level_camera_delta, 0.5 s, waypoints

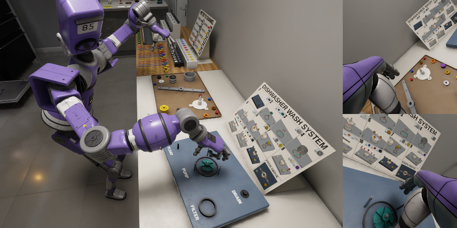R 153 601 426, 0 100 0, 99 0 -13, 96, tips 15 -12 123, 23 105 124, 6 101 126, -10 40 66. L -50 397 992, 0 100 0, -100 0 9, 96, tips 15 12 123, 21 -106 124, 4 -106 125, -13 -107 122. Base. Camera 730, 0 66 75, 100 1 0

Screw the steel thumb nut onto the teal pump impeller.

R491496531500500500480t499515501i500487501m500491499r500500500 L500500500 B500500500
